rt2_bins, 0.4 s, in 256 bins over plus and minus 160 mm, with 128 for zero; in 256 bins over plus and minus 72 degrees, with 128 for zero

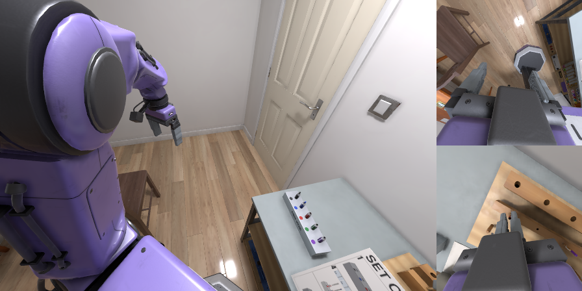R 513 -558 110, 30 -4 -95, -12 -99 0, 10. L 382 411 422, 0 0 -100, 0 -100 0, 94. Base. Camera 121 42 758, 63 37 -68, 51 -86 0

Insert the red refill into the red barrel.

0 128 128 138 128 128 128 254 128 128 128 128 128 128 0 128 128 128
